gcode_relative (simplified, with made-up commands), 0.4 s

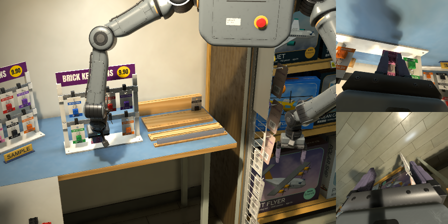R 49 -240 27, 0 0 -100, 0 100 0, 94. L 32 635 73, 53 28 -80, -46 89 0, 23. Base. Camera -1506 30 992, 89 16 -44, 17 -99 -1

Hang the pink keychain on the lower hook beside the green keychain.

T2 G91 G1 X17.7 Y8.3 Z0.0 A-0.2 B-0.4 C0.5 S16.7
